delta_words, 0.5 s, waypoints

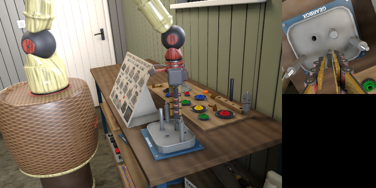R 97 380 761, -1 100 -1, 7 1 100, 17. Base. Camera 494, -4 36 93, 100 10 0

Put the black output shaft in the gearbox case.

R right 7 up 62 away 7 tipright 1 B500500500
